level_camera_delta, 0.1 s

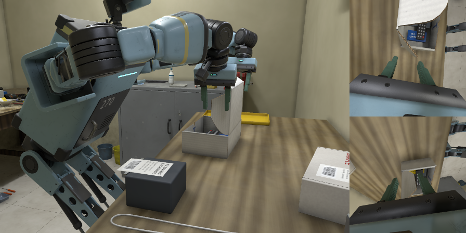R 121 166 817, 10 95 31, -95 0 30, 52. L 256 163 1140, -17 94 -31, -88 0 47, 53. Base. Camera 353, 0 24 97, 100 0 0

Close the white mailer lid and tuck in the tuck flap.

R516497494500491500509 L516497492500509500509 B500500500
